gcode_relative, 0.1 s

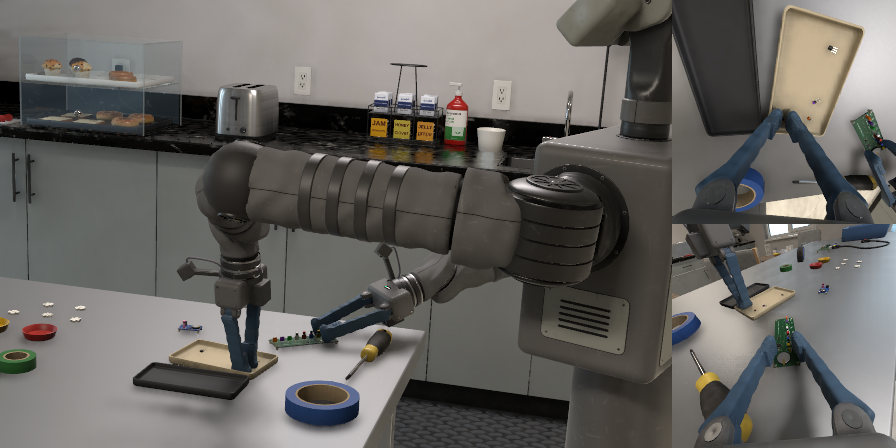R 596 -124 25, 47 82 -32, 87 -50 0, 24. L 600 92 19, 3 -13 -99, 22 -97 14, 7. Camera -397 1285 615, 56 -80 -22, -81 -58 5

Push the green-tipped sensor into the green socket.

T2 G91 G1 X0.4 Y-1.6 Z-0.2 A0.0 B0.0 C0.0 S8.4
